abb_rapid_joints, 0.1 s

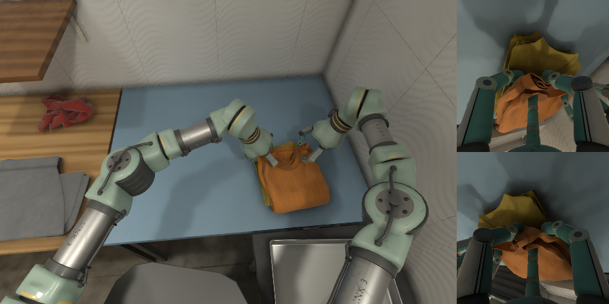R joints 103 31 -119 41 -79 105 -74, 630 -300 64, -7 33 -94, -70 -69 -19, 32, tips 0 -24 146, 21 12 146, -21 12 146. L joints 90 -6 -81 55 -114 85 18, 598 -176 63, 13 -42 -90, 93 -25 25, 34, tips 0 25 146, 21 -13 146, -21 -12 146. Torso joints 198. Base. Camera 199 -110 729, 51 8 -86, 14 -99 0
T_ROB_R: MoveAbsJ [103.3,30.6,-119.0,41.2,-79.1,104.9,-74.3], vmax, fine, tool0;
T_ROB_R: g_MoveTo 32.1;
T_ROB_R: Set_thumb [0.0,-24.3,145.8];
T_ROB_R: Set_index [21.2,11.7,146.0];
T_ROB_R: Set_middle [-20.5,11.8,146.2];
T_ROB_L: MoveAbsJ [89.8,-5.7,-81.2,55.2,-114.1,84.7,17.5], vmax, fine, tool0;
T_ROB_L: g_MoveTo 33.6;
T_ROB_L: Set_thumb [0.0,25.3,146.4];
T_ROB_L: Set_index [21.4,-12.6,146.1];
T_ROB_L: Set_middle [-21.2,-11.9,145.7];
Set_torso [198.0];
Set_base [0.0,0.0,0.0];

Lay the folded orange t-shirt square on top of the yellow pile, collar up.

T_ROB_R: MoveAbsJ [103.4,30.8,-118.9,41.6,-79.1,104.7,-74.0], vmax, fine, tool0;
T_ROB_R: Set_thumb [0.0,-24.0,145.6];
T_ROB_R: Set_index [21.3,11.7,146.0];
T_ROB_R: Set_middle [-20.1,11.8,146.1];
T_ROB_L: g_MoveTo 33.3;
T_ROB_L: Set_index [21.5,-12.7,146.2];
T_ROB_L: Set_middle [-21.4,-12.0,145.7];
Set_base [0.1,0.0,0.0];
